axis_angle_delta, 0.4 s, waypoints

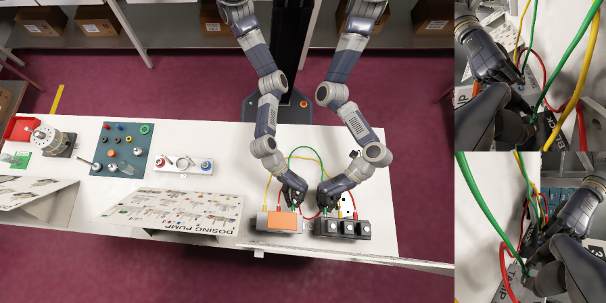R 702 17 918, 78 -1 -63, 1 100 0, 2, tips 15 36 125, 15 60 126, 7 45 62, -10 43 56, -22 42 51. L 710 127 921, 77 -1 -63, 1 100 -1, 0, tips 15 -38 125, 15 -61 126, 7 -45 62, -10 -43 56, -22 -42 51. Base. Camera 826 -109 1810, -32 -13 -94, -9 99 -10

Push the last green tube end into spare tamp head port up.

right position: 0.5 0.0 -0.1; gripper: 0.0; thumb: 0.3 1.3 -0.5; index: 0.2 -1.2 -0.4; middle: 0.0 0.0 0.0; ring: 0.0 0.0 -0.1; little: 0.1 -0.1 0.0
left position: 0.0 0.0 0.0; gripper: 0.0; thumb: 0.1 -1.1 -0.4; index: 0.1 1.0 -0.3; middle: 0.0 0.0 0.0; ring: 0.0 0.0 0.0; little: 0.1 0.0 0.0
base: 0.0 0.0 0.0
